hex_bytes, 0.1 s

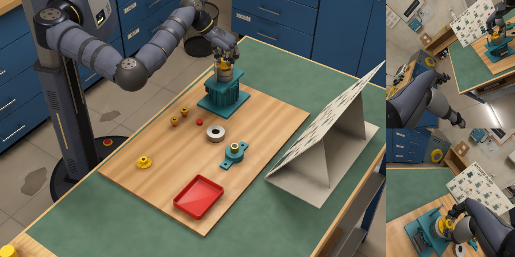R 71 1065 1410, 0 100 0, 98 0 -20, 17, tips 15 30 124, 23 62 125, 6 61 125, -10 40 64, -21 39 58. L 13 930 1802, 0 100 0, -89 0 45, 96, tips 15 12 123, 21 -106 124, 4 -106 125, -13 -107 122, -28 -104 102. Base. Camera 1261, -2 70 71, 100 3 0

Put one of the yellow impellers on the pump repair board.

7FD801763800800800FB58018108018008008007F47F47FD8017FF7F38018007F1800800800800800800000800800800800800800800800800800800800800800800800800800
